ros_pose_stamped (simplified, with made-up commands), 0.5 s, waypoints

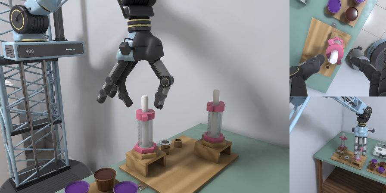R 900 -21 1000, 5 -1 -100, -93 -37 -5, 65, tips 0 -45 175, 30 114 166, 0 44 178, -30 117 163. Camera 1332 -430 1164, -70 67 -25, 70 72 -1
pose: {position: {x: 0.8999, y: -0.0210, z: 0.9995}, orientation: {x: -0.827, y: 0.561, z: -0.023, w: 0.012}}
gripper: {position: 0.0651}
thumb: {thumb_x: 0.0000, thumb_y: -0.0448, thumb_z: 0.1754}
index: {index_x: 0.0303, index_y: 0.1139, index_z: 0.1660}
middle: {middle_x: 0.0000, middle_y: 0.0436, middle_z: 0.1778}
ring: {ring_x: -0.0303, ring_y: 0.1171, ring_z: 0.1632}

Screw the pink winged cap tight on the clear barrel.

pose: {position: {x: 0.8355, y: -0.0149, z: 1.0589}, orientation: {x: -0.928, y: 0.346, z: -0.133, w: 0.038}}
gripper: {position: 0.1074}
thumb: {thumb_x: 0.0000, thumb_y: -0.0675, thumb_z: 0.1755}
index: {index_x: 0.0303, index_y: 0.1245, index_z: 0.1569}
middle: {middle_x: 0.0000, middle_y: 0.0660, middle_z: 0.1779}
ring: {ring_x: -0.0303, ring_y: 0.1243, ring_z: 0.1569}
